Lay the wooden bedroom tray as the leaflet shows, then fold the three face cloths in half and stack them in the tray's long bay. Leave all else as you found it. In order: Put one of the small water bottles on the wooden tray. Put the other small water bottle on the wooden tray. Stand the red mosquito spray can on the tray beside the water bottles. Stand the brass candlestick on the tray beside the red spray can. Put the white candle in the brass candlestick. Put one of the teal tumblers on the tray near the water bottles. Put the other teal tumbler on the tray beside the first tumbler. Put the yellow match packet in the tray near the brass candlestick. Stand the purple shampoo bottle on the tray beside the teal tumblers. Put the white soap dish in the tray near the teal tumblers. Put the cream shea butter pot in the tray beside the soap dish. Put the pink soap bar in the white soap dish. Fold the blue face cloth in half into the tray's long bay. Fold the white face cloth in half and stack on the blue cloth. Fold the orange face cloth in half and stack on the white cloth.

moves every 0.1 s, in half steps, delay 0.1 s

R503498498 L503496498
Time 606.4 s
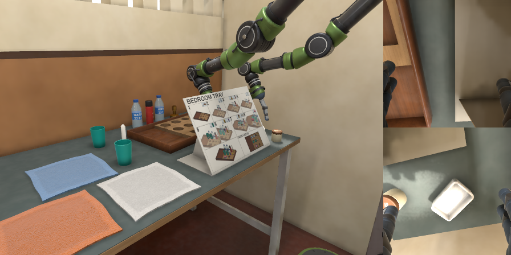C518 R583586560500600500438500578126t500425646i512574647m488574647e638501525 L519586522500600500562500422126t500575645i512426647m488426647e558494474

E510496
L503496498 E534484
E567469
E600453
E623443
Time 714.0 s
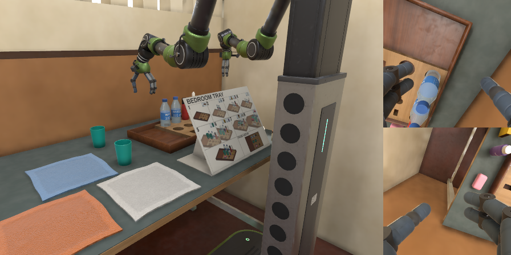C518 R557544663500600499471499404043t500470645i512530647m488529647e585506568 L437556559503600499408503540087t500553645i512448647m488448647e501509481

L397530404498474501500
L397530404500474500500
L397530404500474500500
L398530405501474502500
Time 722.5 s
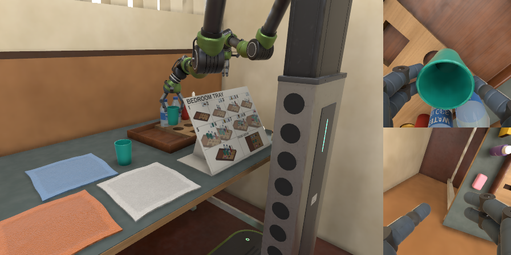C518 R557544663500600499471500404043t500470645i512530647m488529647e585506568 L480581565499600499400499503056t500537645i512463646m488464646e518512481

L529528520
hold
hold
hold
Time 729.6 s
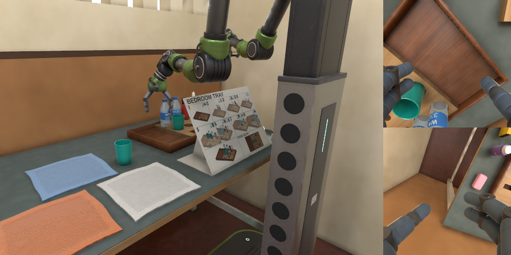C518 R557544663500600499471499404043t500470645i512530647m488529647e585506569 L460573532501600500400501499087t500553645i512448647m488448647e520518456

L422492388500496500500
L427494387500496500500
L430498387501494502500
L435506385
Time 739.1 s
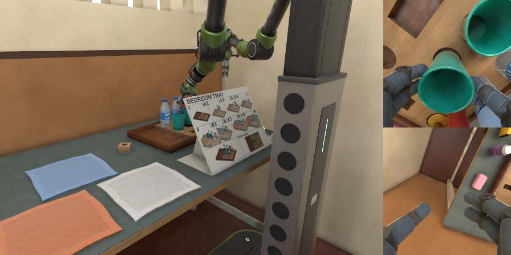C518 R557544663500600499471499404043t500470645i512530647m488529647e585506568 L497587582500600500401500510054t500536645i512467646m488464646e522504498

L500510497
L500510497
L500510497
L500510497
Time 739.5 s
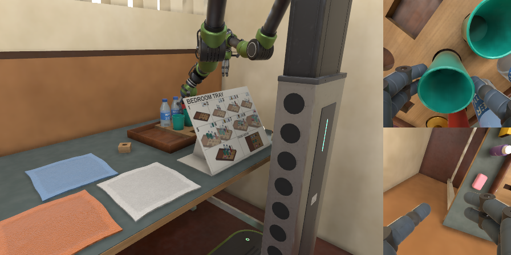C518 R557544663500600499471499404043t500470645i512530647m488529647e585506568 L497589582500600500401500510054t500536645i512467646m488464646e522503499

L500510497
L499512496
L500512497
L500510497
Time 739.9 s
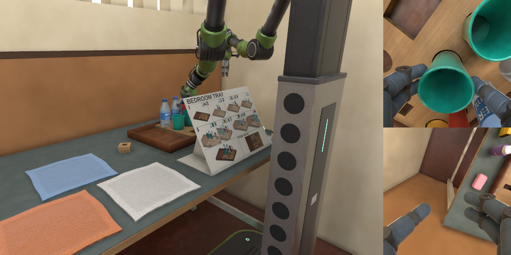C518 R557544663500600499471499404043t500470645i512530647m488529647e585506568 L497590582500600500400500510054t500536645i512467646m488464646e521502500

L500510497
L499510496
L499510496
L499508496
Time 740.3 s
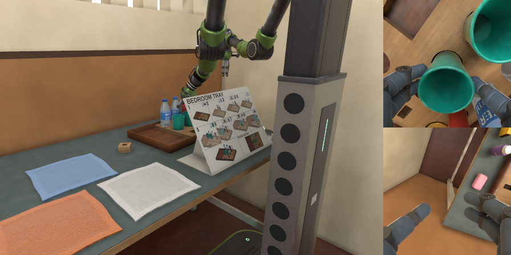C518 R557544663500600499471499404043t500470645i512530647m488529647e585506568 L497592582500600500401500510054t500536645i512467646m488464646e521502501

L500498497
hold
hold
hold
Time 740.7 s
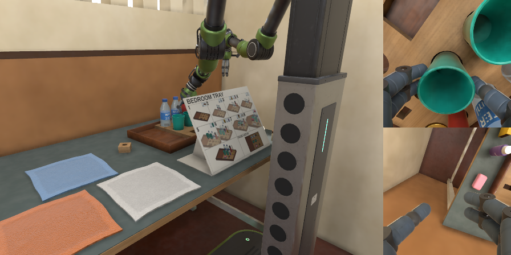C518 R557544663500600499471499404043t500470645i512530647m488529647e585506568 L497592582500600500400500510054t500536645i512467646m488464646e521502501

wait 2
Lt500495500i500502500m500506500
Lt500498500i500501500m500502500
Lt500501500i500499500m500499500
Lt500502500i500498500m500498500
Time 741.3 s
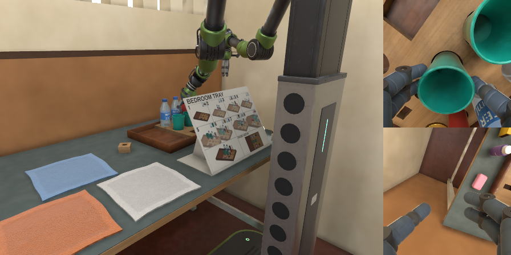C518 R557544663500600499471499404043t500470645i512530647m488529647e585506568 L497592582500600500401500510056t500538645i512466646m488462646e521502501

Lt500503500i500496500m500497500
Lt500504500i500495500m500496500
Lt500512500i500486500m500488500
Lm500490500
hold
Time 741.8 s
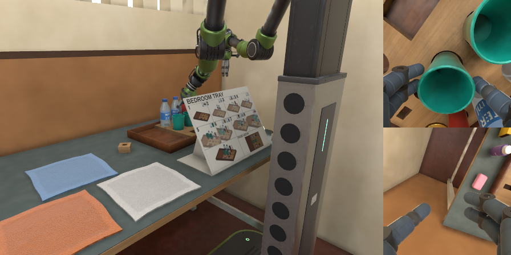C518 R557544663500600499471499404043t500470645i512530647m488529647e585506568 L497592582500600500401500510071t500545645i512458647m488456647e521502501

Lt500503500
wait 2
L500496497
L500488497
L501476494
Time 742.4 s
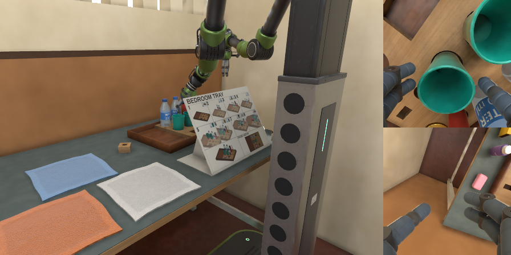C518 R557544663500600499471499404043t500470645i512530647m488529647e585506568 L497592582500600500401500510081t500550645i512451646m488451646e521502501

L501460494
L501448494
L500454497
hold
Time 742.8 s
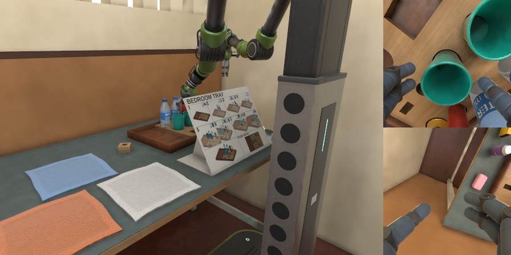C518 R557544663500600499471499404043t500470645i512530647m488529647e585506568 L497586582500600500401500510081t500550645i512451646m488451646e522504497

hold
hold
hold
hold
L498476491500496500500
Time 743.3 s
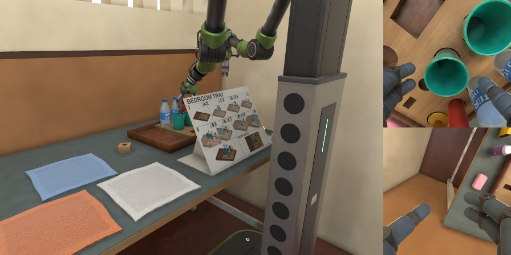C518 R557544663500600499471499404043t500470645i512530647m488529647e585506568 L497584582500600500401500510081t500550645i512451646m488451646e522504497

L496452485501490502500
R500498497 L495420473501484502500
L498400457501478502500t500495500i500504500m500505500
L504400437500472497500t500494500i500505500
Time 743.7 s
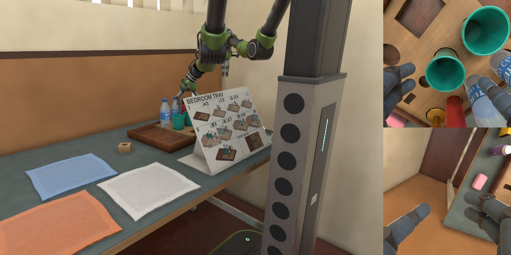C518 R557544663500600499471499404043t500470645i512530647m488529647e585506568 L497577580499600500400499505081t500550645i512451646m488451646e522507493

L509414423501466492500i500505500m500505500
L503440422503462487500t500495500i500505500m500505500
L492462431506458485500i500503500m500503500
L480478444510454484500i500503500m500503500
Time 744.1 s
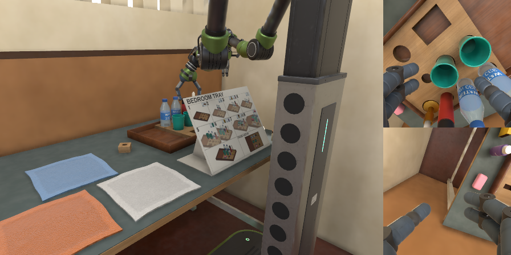C518 R557544663500600499471499404043t500470645i512530647m488529647e585506569 L497564570503600502401503488069t500543645i512457646m488457646e522511484

L471488456513452484500t500496500i500503500m500503500
L466492466513452484500t500500501i500501500m500501500
L463494471514452486500t500501500
L460494474515452487500
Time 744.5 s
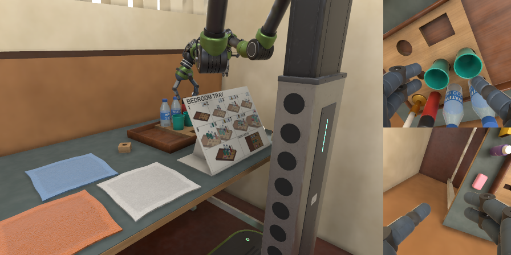C518 R557544663500600499471499404043t500470645i512530647m488529647e585506569 L494562564510599510408513464065t500541646i512459646m488459646e519513479

L458494475515452487500
L455494477517452489500
L454494479517452489500
L452494480517452489500
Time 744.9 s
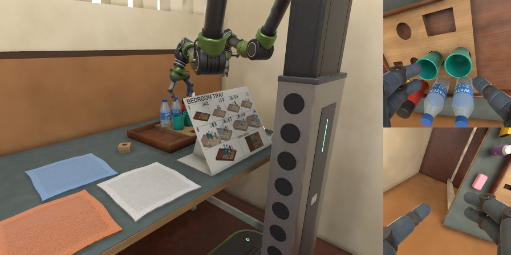C518 R557544663500600499471499404043t500470645i512530647m488529647e585506569 L487562561512597521421522443066t500542645i512459646m488459646e517514476

L451494478515450490500
L449494480515450490500
L449494480515450490500
L448496478515450490500
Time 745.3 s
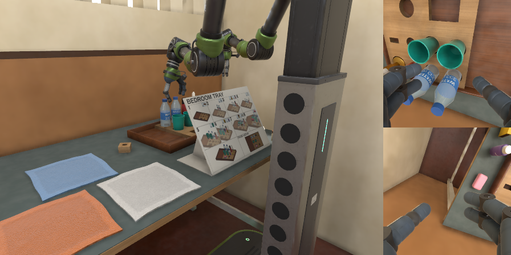C518 R557544663500600499471499404043t500470645i512530647m488529647e585506569 L480561558511594532439532427066t500542645i512459646m488459646e515515473

L447496477514450491500
L447496477514450491500
L448496475514450491500
L447496474514450491500
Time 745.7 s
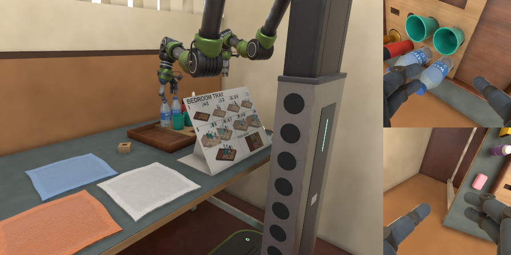C518 R557544663500600499471499404043t500470645i512530647m488529647e585506569 L471560555505591542465541416066t500542645i512459646m488459646e514515470

L449498472512450493500
L447498471511450491500
L449498470511450491500
L450498468511450491500
